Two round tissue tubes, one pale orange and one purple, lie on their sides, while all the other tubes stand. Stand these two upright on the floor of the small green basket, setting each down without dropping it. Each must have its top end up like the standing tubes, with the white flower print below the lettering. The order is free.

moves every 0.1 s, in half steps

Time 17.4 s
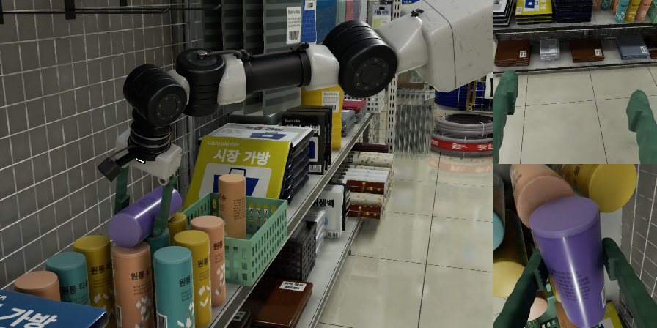C515 R452595501480591535410468531059e546527510 L640513312423553536549513586124e767474329

R511470501499502511500e513550538
R517462507498502513500
R520464514495504516500
R522470522493506517500
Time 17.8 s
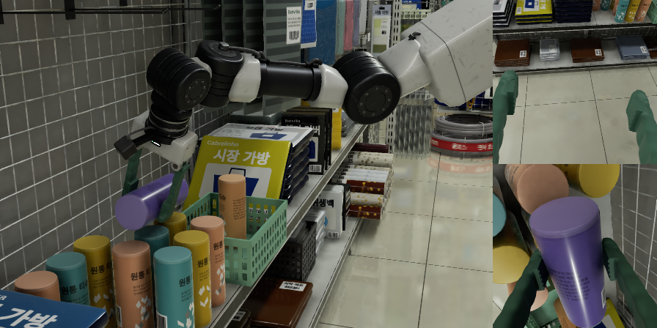C515 R455588503470589533415459534059e551540519 L640513312423553536549513586124e767474329

R525474523492508520500
R527478531487510523500
R530482540484512527500
R532488546480512528500
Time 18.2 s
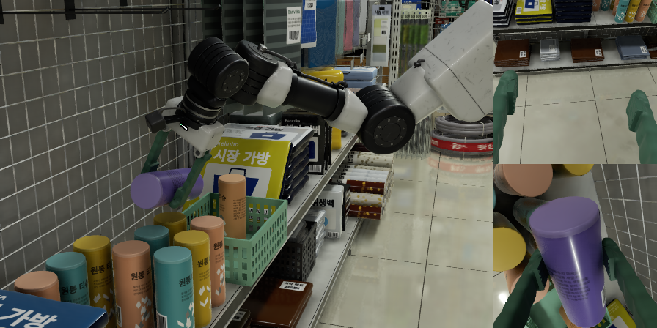C515 R461583510456586526427449545059e561556528 L640513312423553536549513586124e767474329

R532492546478512529500
R531496549477512527500
R529496547479514526500
R528498545477514527500
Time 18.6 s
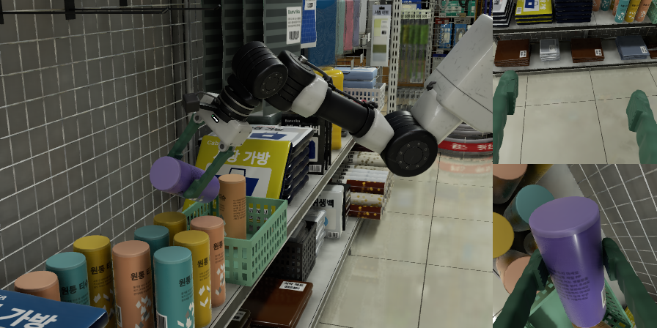C515 R468583520441579516443445560059e575570538 L640513312423553536549513586124e767474329

R527498544477514527500
R525498544477514527500
R523498543477514525500
R522500541475514525500
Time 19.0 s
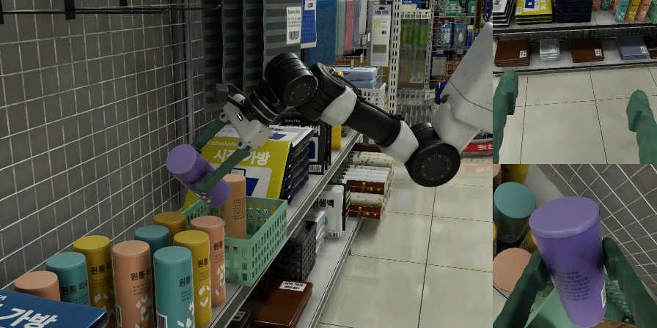C515 R473582530428569510460448575059e590579548 L640513312423553536549513586124e767474329

R522502539475516525500
R520500540475516525500
R518500540475516525500
R517502539474516523500
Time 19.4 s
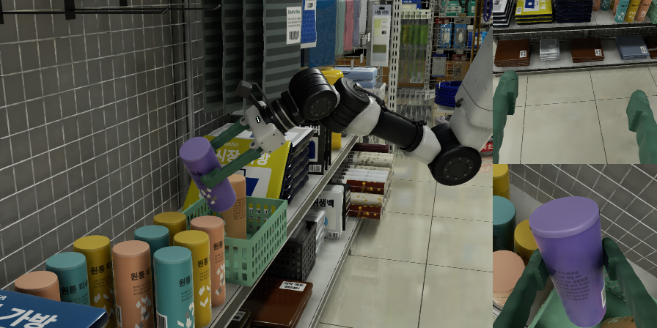C515 R477583538418556507479458588059e606582560 L640513312423553536549513586124e767474329

R518502536474516523500
R517502537474516523500
R515504537476516523500
R515502537476516523500
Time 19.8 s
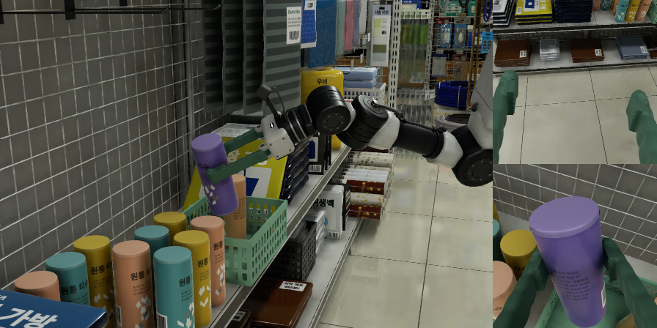C515 R481583546410543507495474596059e619584564 L640513312423553536549513586124e767474329

R515502537474518523500
R516504535473518522500
R513504533473516522500
R510504528479514518500
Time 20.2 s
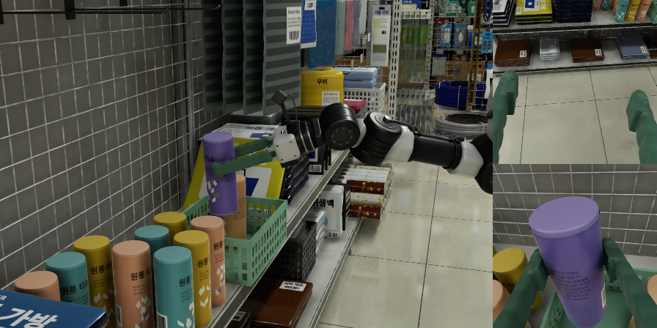C515 R483584554405530511509494599059e630587560 L640513312423553536549513586124e767474329

R507504521484510514500
R506502511492506507500
hold
hold
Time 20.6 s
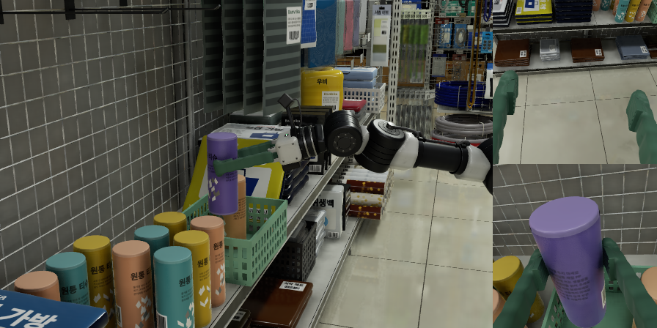C515 R484584556404527513513500599059e633588557 L640513312423553536549513586124e767474329

R499500498500500500500
R499502498
R500516500
R501536504
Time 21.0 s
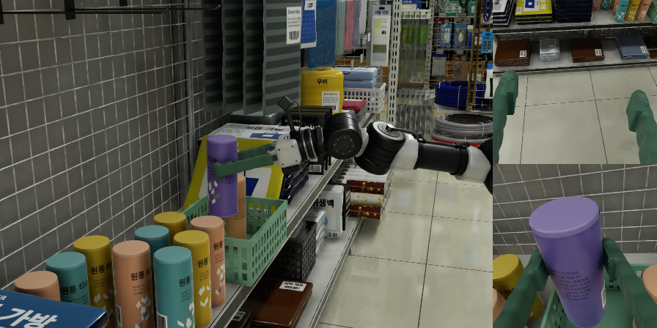C515 R484587556404527513513500599059e633588556 L640513312423553536549513586124e767474329

R502562506
R502582506498500501500
R503592503
R503590503
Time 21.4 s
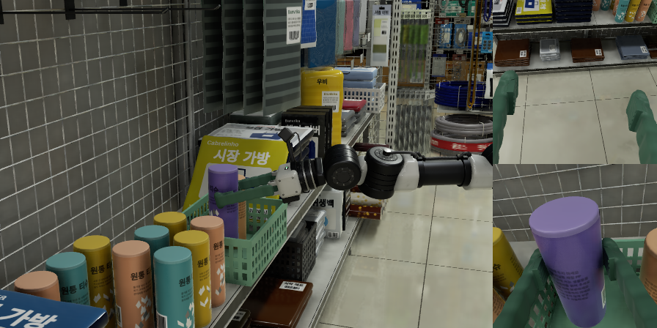C515 R485604557404526513513501599059e636589554 L640513312423553536549513586124e767474329

R503576501
R502558499
R502538499
R500524500
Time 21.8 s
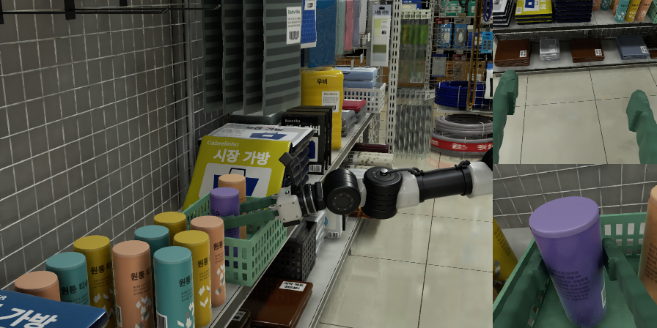C515 R485616557404526513513501599059e636590552 L640513312423553536549513586124e767474329

R500512500
hold
hold
R500508500499500498519
hold
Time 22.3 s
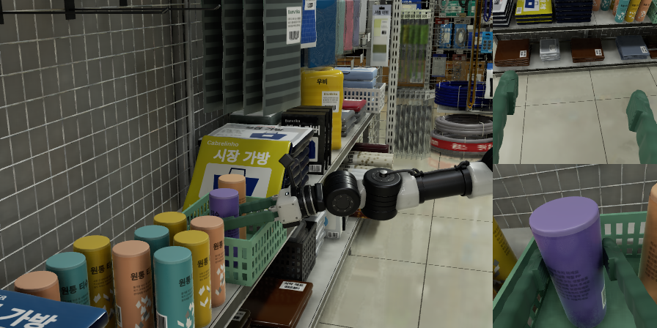C515 R485616557404526513513501599059e636590551 L640513312423553536549513586124e767474329

hold
hold
R502496499
R510482499
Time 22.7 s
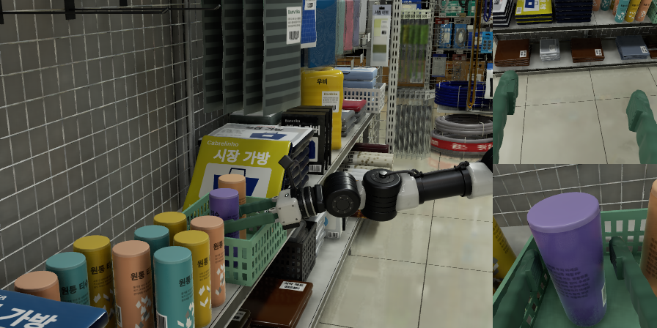C515 R485617557404526513513501599078e636590551 L640513312423553536549513586124e767474329

R520464497
R532438495
R542418494
R547410495
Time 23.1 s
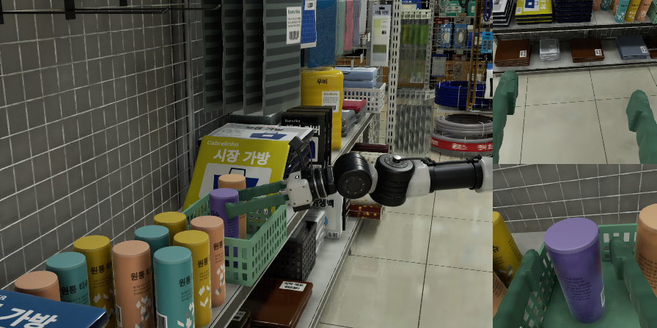C515 R491604556404527513513501599078e643589553 L640513312423553536549513586124e767474329

R547412495
R539426495
R528444495
R514468497501500502500
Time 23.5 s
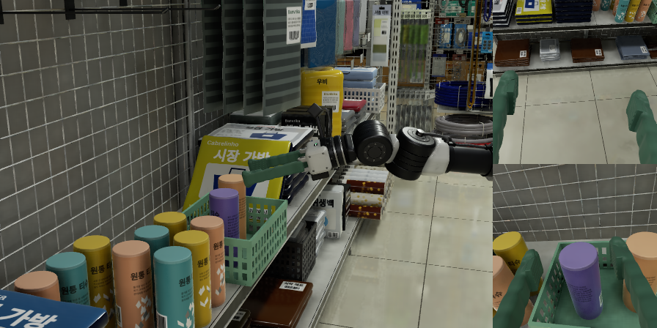C515 R500588555404527513513501599078e649588556 L640513312423553536549513586124e767474329

hold
R500500500
R500500500
hold
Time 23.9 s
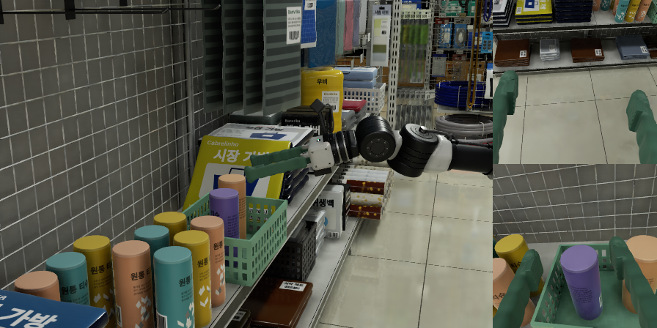C515 R500587555404526513513500599078e650588556 L640513312423553536549513586124e767474329

hold
hold
hold
hold
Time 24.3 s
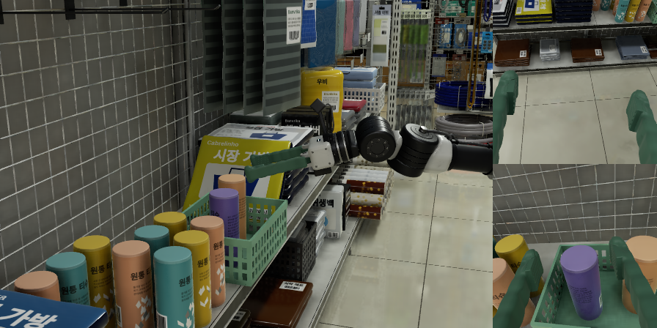C515 R500587555404526513513500599078e650588556 L640513312423553536549513586124e767474329

hold
hold
hold
hold
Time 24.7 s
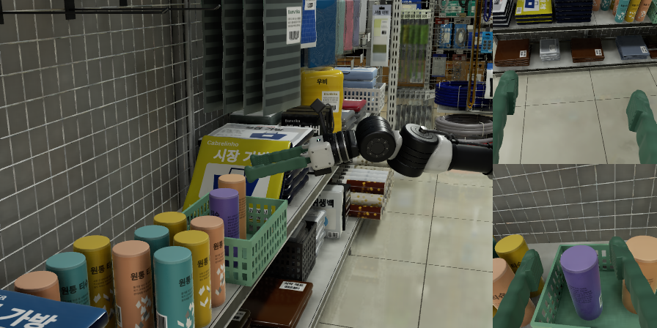C515 R501587555404526513513500599078e650588556 L640513312423553536549513586124e767474329

done
